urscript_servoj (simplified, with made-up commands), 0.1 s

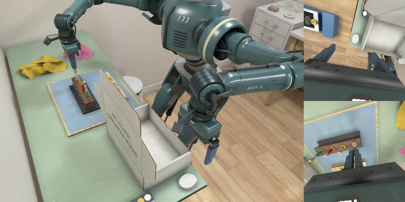R joints 94 47 -96 94 -88 87 -132, 497 -241 151, 1 0 -100, -3 -100 0, 5. L joints -2 104 9 105 106 -93 17, 365 461 249, 0 0 -100, 0 -100 0, 110. Torso joints 384. Base. Camera 699 762 801, -40 -63 -67, -85 52 2
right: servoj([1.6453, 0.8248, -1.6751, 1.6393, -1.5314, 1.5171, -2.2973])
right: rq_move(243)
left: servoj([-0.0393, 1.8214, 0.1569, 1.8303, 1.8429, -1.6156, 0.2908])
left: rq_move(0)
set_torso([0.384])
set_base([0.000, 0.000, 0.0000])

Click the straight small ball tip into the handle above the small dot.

right: rq_move(202)
set_base([0.000, 0.000, 0.0001])
